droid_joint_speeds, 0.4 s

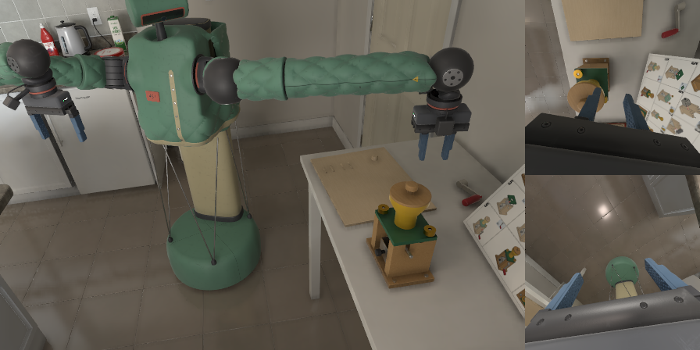R joints 113 29 -87 103 -68 98 -103, 683 1 361, 0 0 -100, 0 -100 0, 110. L joints 111 17 86 73 70 92 -84, 570 944 309, -2 3 -100, -14 99 3, 41. Torso joints 599. Base. Camera 1396 777 824, -77 -25 -58, -25 97 -8

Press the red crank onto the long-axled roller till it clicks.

[0.00, 0.01, 0.00, 0.00, 0.00, 0.00, 0.00, 0.00, -0.03, 0.24, 0.07, 0.12, -0.04, -0.29, -0.97, 0.63, 0.000, 0.000, 0.000, 0.000]
